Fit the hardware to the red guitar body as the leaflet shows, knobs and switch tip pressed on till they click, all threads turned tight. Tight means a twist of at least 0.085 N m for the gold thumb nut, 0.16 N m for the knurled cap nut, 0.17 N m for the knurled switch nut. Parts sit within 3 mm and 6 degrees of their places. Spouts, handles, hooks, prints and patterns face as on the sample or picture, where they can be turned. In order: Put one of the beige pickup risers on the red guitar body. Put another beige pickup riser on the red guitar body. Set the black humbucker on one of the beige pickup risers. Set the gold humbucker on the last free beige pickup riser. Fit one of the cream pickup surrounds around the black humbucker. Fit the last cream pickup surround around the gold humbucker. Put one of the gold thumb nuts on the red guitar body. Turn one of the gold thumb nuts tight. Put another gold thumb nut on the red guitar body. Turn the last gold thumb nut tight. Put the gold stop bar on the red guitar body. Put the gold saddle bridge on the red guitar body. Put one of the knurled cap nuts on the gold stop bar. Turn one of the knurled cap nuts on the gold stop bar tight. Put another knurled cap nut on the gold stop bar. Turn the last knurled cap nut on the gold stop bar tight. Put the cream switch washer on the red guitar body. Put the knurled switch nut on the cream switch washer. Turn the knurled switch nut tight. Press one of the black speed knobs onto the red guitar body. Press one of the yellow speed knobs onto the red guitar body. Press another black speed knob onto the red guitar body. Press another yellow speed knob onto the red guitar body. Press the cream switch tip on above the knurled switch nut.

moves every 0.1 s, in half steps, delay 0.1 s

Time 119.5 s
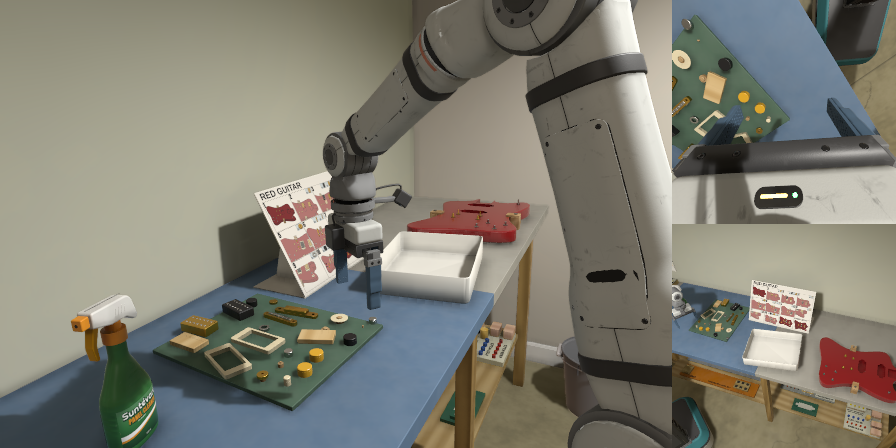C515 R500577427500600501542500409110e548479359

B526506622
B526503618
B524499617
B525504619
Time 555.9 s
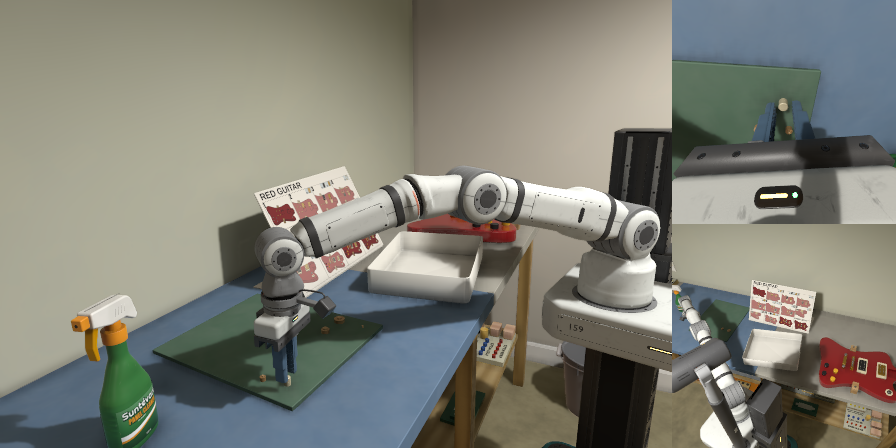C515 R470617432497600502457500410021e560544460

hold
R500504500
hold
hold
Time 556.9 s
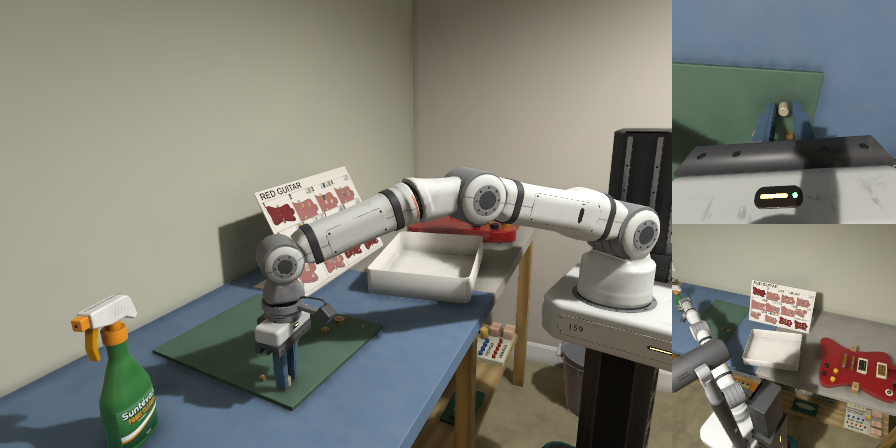C515 R471619432497600502457500410021e560544460

R500500500500498500486
hold
R500498500500500500500
hold
hold
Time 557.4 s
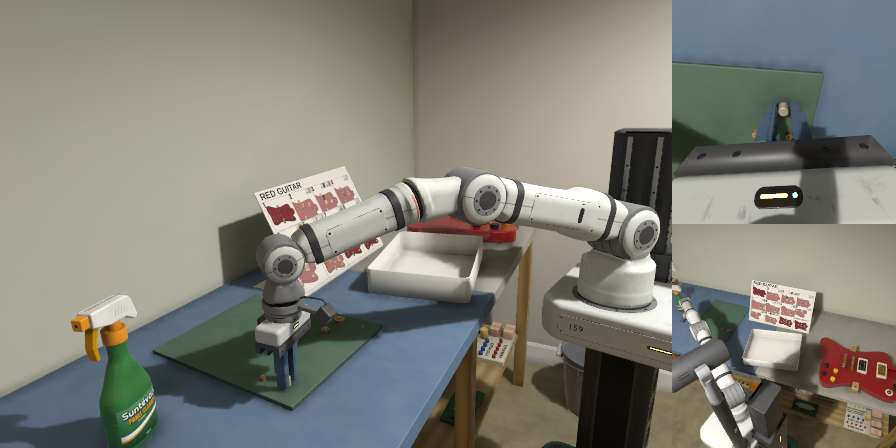C515 R471619432497600502458500409013e560544460

hold
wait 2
R500482502
R504460506
R518440523
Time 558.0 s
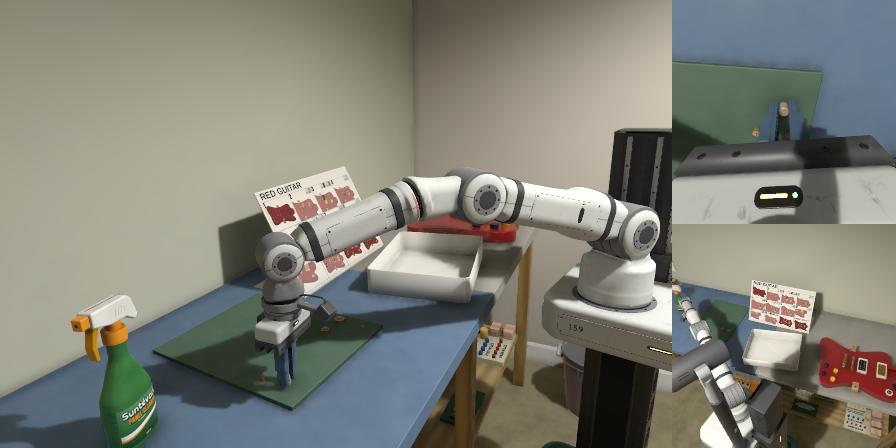C515 R470617432497600502458500409012e560544460

R533434546
R551436575
R565444594500502500500
R574452605
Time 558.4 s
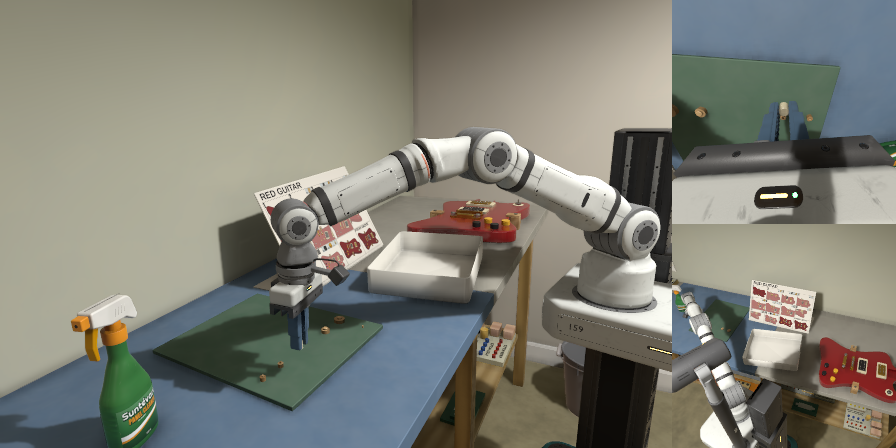C515 R478605443496600501458500409012e566526465

R576458607500502498500
R576464607
R576468607502502498500
R576468609
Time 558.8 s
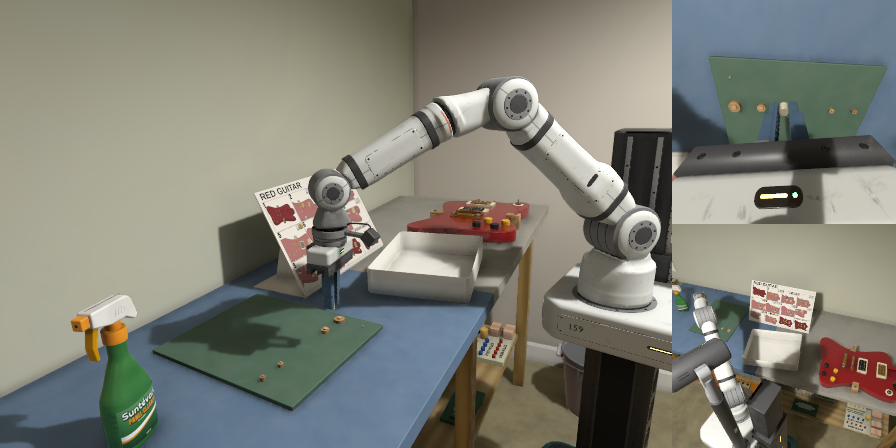C515 R494596464496600501456499410012e579504477

R576470609
R574472609
R576474609500502498500
R576474609
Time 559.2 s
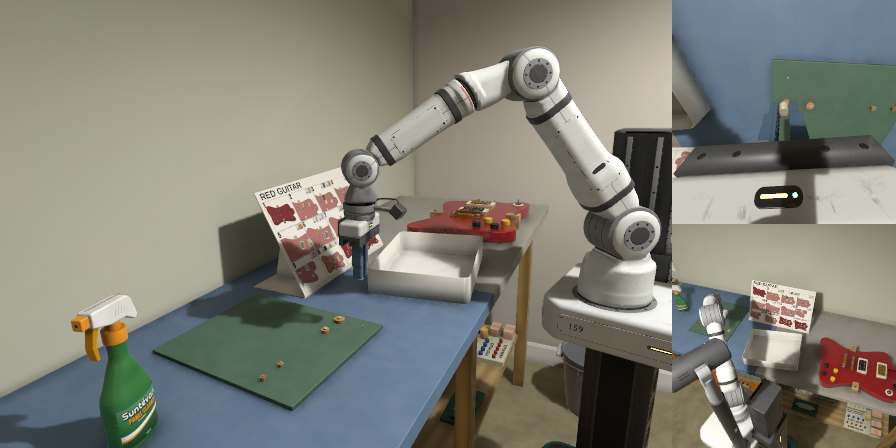C515 R509590486497600501456500410012e593491487

R576474609
R576476609502502500500
R574478609
R576482609
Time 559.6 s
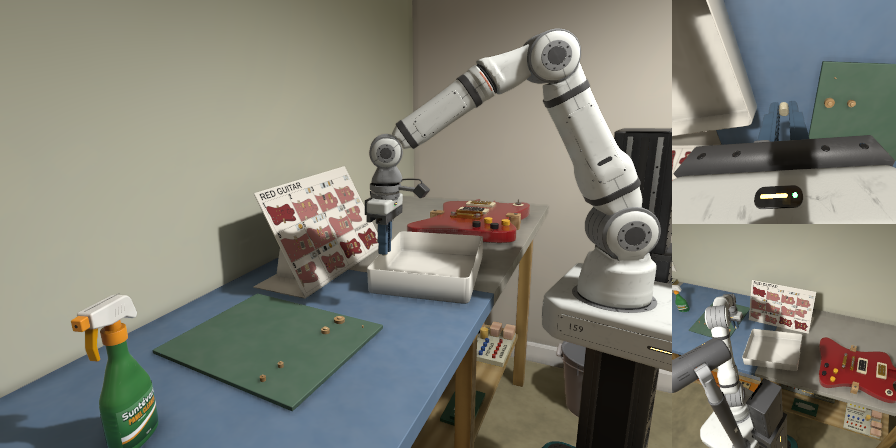C515 R525585508496600501455499411012e607483495

R576484611
R576488611500502498500
R576492611
R576496611502502498500
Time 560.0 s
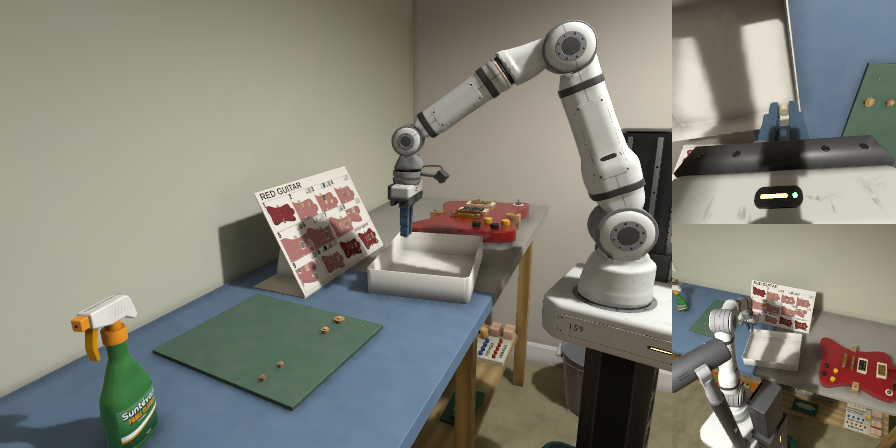C515 R541582530496600501454499411012e619479501

R576498611
R576500611502502500500
R574504613
R574508613
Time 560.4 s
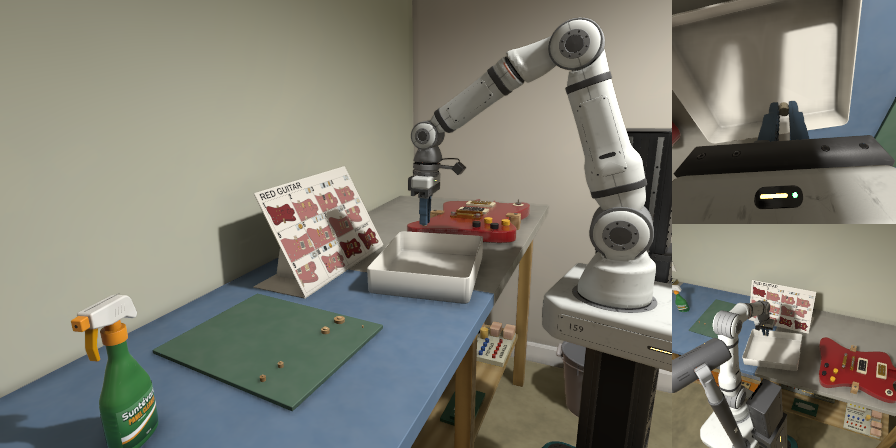C515 R557582552496600501453499412012e626478506

R574510613502502498500
R576512613
R576512613
R576514613500502500500
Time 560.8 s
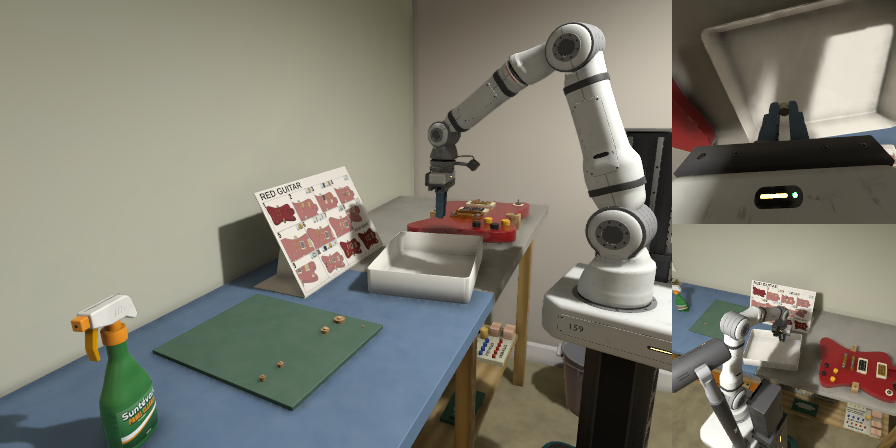C515 R573584575497600501452500412012e629478513

R574514613
R574514613
R574514613502502498500
R576516615
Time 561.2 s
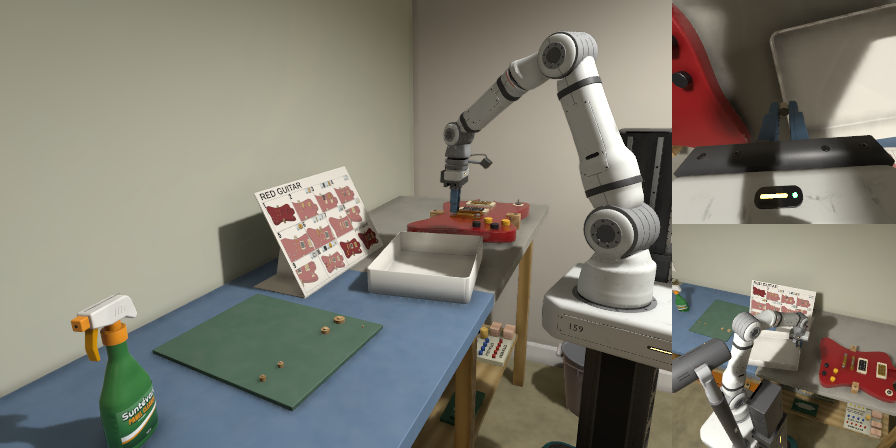C515 R589587597496600501451499413012e630481524

R576516615
R576516613
R574516611502502500500
R570516607
